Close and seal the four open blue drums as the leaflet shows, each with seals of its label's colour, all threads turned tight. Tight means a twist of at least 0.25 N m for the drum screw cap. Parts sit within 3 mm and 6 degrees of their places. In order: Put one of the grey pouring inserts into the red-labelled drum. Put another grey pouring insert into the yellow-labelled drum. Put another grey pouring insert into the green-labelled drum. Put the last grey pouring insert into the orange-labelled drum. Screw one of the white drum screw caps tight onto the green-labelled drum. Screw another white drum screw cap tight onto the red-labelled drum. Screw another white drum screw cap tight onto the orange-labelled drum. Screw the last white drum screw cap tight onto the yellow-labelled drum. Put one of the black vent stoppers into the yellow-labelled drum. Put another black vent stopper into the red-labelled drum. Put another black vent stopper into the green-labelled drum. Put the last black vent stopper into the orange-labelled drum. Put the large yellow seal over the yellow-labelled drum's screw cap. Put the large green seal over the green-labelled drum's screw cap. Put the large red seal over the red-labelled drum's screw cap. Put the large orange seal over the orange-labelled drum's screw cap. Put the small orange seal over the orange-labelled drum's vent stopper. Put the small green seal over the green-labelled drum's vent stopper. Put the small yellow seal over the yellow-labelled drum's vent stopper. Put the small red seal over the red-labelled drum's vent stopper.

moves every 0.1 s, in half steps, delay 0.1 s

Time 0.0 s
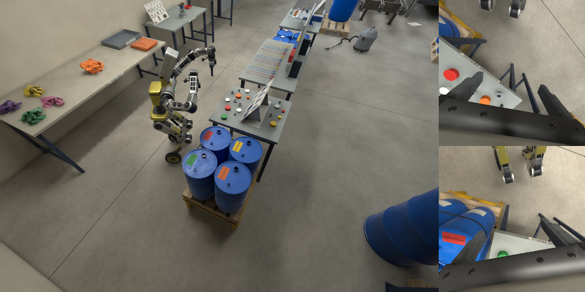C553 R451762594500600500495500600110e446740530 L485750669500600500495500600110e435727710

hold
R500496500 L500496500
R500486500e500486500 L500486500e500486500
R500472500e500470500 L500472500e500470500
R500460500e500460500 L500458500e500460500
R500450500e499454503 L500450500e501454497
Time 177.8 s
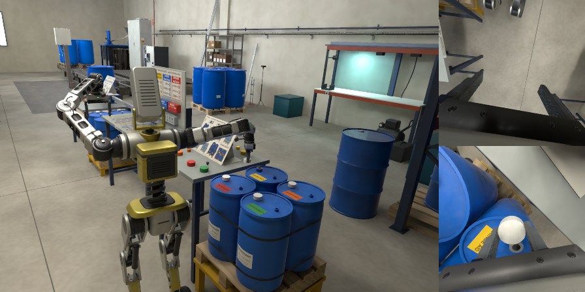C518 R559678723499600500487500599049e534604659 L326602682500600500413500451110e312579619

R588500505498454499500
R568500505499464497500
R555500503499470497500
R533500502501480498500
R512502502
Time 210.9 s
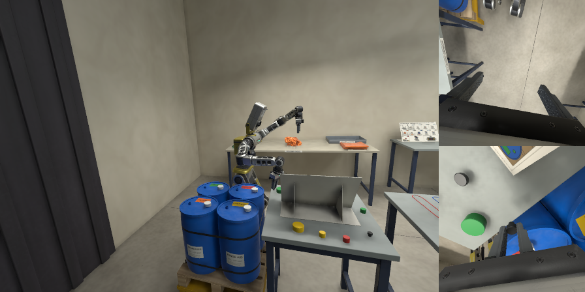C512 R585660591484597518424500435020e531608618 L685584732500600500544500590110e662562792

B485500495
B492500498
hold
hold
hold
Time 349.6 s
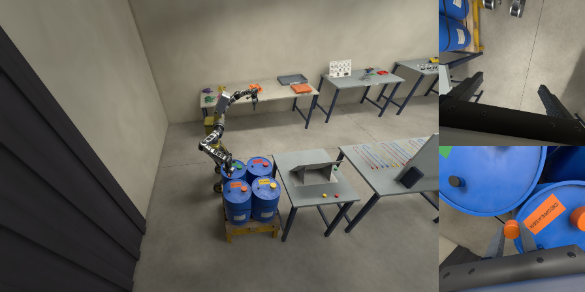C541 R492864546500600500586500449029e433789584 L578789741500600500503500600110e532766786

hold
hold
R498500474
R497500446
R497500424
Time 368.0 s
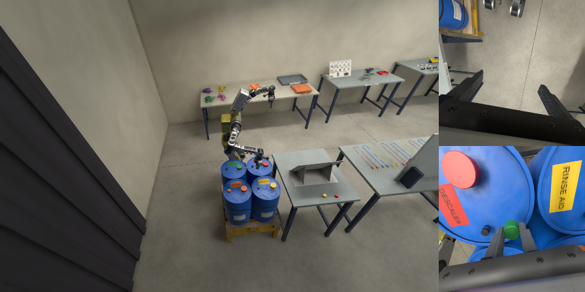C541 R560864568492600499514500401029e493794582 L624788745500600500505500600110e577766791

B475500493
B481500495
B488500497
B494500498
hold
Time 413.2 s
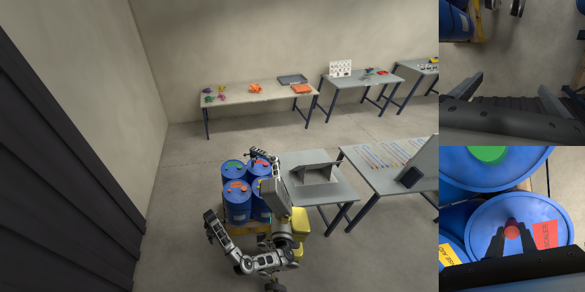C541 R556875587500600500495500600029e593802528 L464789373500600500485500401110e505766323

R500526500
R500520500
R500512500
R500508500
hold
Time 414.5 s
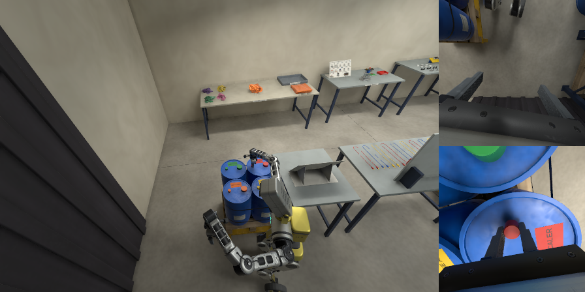C541 R556878587500600500495500600029e592803528 L464789373500600500485500401110e505766323

hold
hold
R500484500
R500456500
R500428500
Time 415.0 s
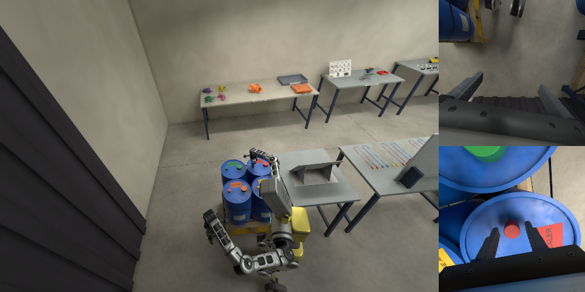C541 R556875587500600500495500600051e594802528 L464789373500600500485500401110e505766323

R500412500
R502412500
R502418500
R500442500
R500474500
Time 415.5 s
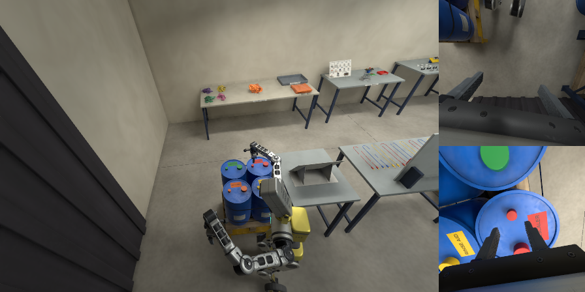C541 R556855587500600500495500600051e597799527 L464789373500600500485500401110e505766323

hold
hold
hold
hold
hold
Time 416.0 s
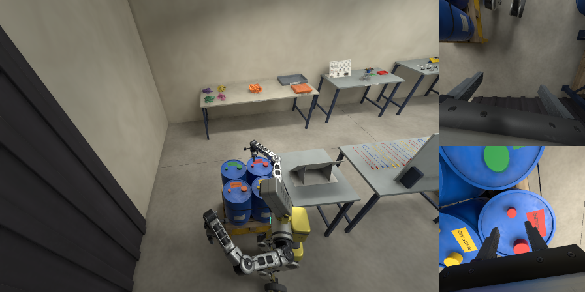C541 R556852587500600500495500600051e596799527 L464789373500600500485500401110e505766323

hold
hold
hold
hold
hold
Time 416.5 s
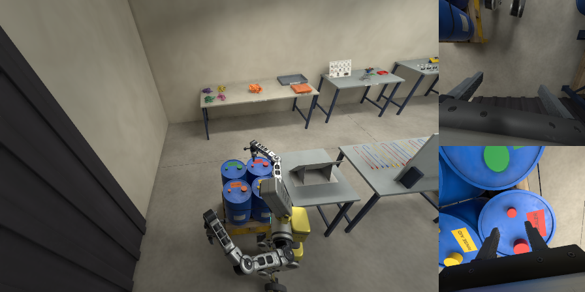C541 R556852587500600500495500600051e596799527 L464789373500600500485500401110e505766323

done
